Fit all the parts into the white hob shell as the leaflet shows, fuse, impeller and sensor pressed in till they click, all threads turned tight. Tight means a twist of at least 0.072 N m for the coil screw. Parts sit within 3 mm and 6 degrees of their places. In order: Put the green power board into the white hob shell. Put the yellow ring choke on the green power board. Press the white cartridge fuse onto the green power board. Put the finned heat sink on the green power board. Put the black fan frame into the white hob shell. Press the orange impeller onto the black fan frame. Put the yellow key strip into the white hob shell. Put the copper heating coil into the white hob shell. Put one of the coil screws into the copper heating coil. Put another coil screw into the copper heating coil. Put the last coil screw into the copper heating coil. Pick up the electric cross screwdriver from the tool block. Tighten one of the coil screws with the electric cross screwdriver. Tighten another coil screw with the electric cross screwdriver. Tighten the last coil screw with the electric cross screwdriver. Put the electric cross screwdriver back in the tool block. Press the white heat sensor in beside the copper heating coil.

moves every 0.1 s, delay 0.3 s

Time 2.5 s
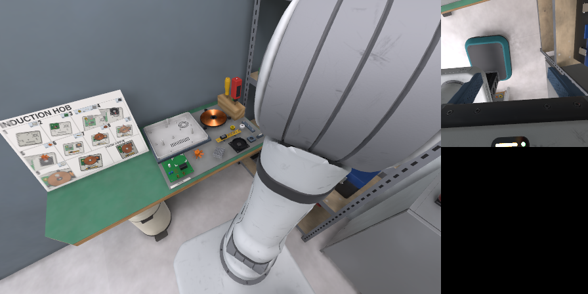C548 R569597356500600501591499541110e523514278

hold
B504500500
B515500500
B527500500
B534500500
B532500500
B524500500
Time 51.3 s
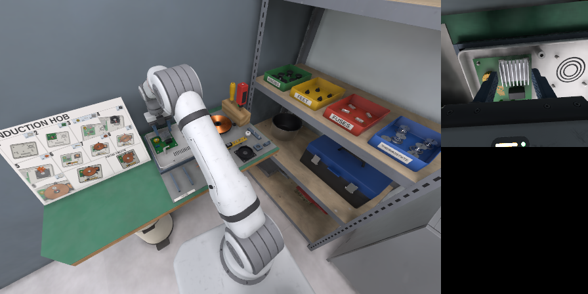C548 R429650411500600500585500553056e478552342

R508493497
R518487495500500500527
R533487491
R544493488
R550497486500499500500
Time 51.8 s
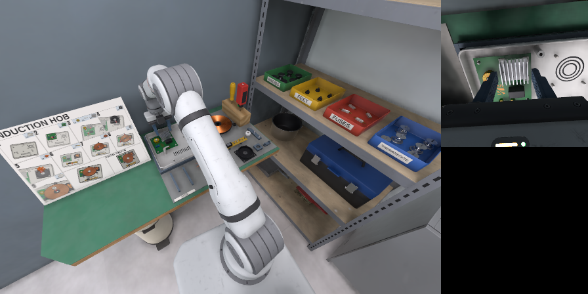C548 R430649411500600500585500553056e479550341

R552499486
R552500485
R552500485
R552499485499499500500
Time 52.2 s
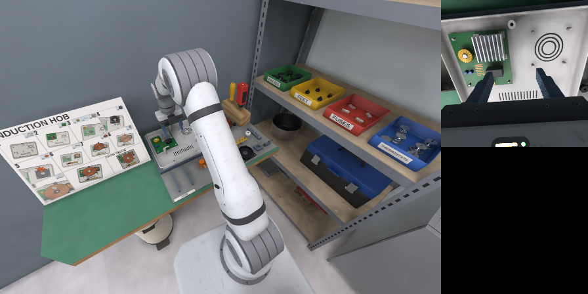C548 R446646406500600501585500553076e488540337

R552499486
R553500486
R552500486
R552500485
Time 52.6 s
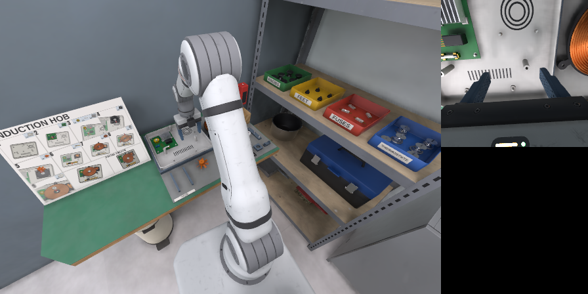C548 R468646400499600500584501554083e499532331

R552500485500499499500
R552500486
R552500486
R552500486
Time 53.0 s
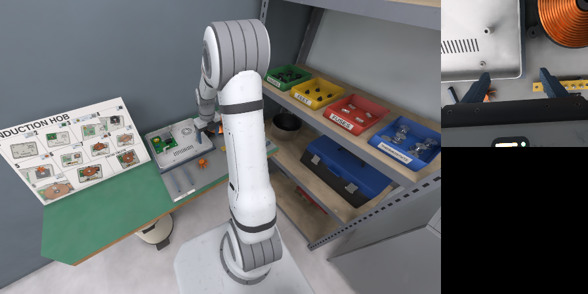C548 R490646395499600500584501554083e510527326

R552500485500499500500
R550500486
R545501488
R530507492
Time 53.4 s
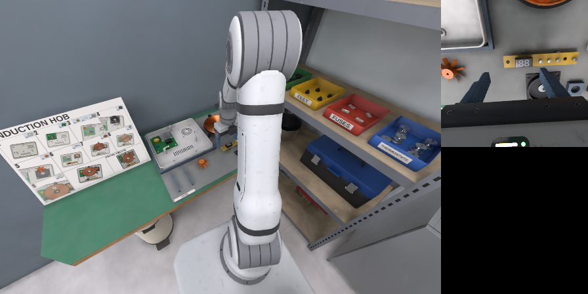C548 R513646389499600500583500555083e519523321

R515513496
R505511499
hold
hold
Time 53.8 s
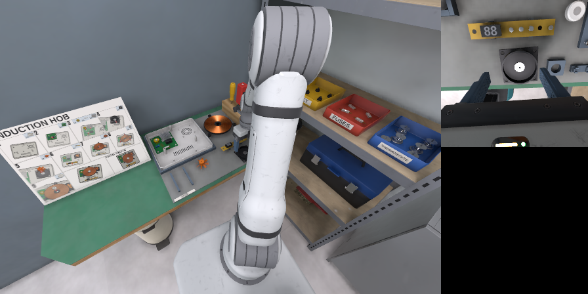C548 R531647384499600501583501556083e526522318

hold
R501507501
R502514502
R502516502499500500500
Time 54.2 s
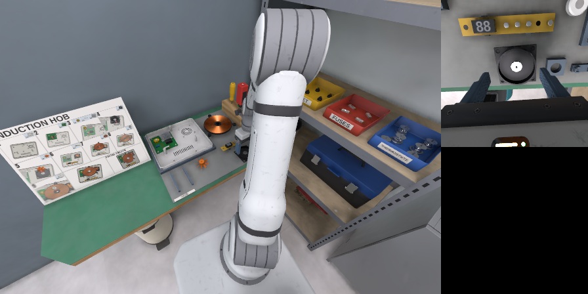C548 R532650383500600500583500556083e527523320

R501514501
R501512501
R501510500
R500506500
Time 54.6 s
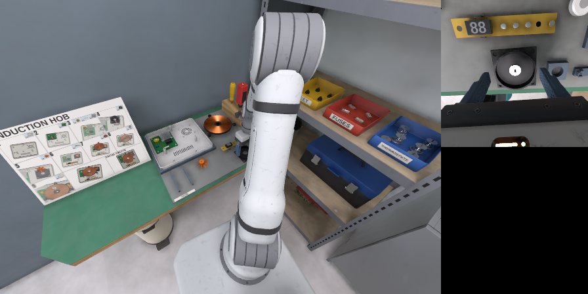C548 R533654384500600500583501556083e527525323

hold
hold
R500500500500500500481
hold
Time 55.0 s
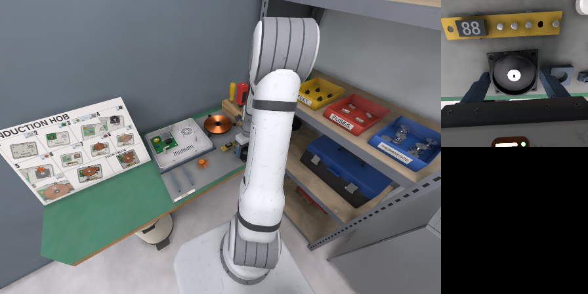C548 R533659384500600499583501556083e528527327

hold
hold
hold
hold
hold
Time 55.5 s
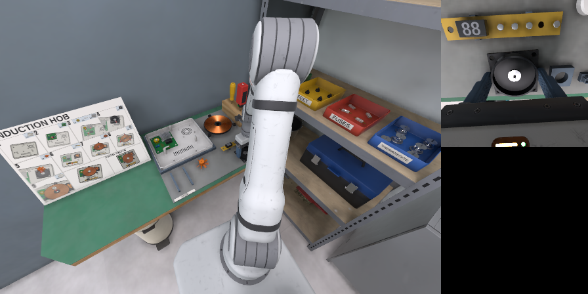C548 R533659384500600499583501556076e528527327

hold
R500495500
R500490500
R500483500
R498477501
R487473506
R473473513
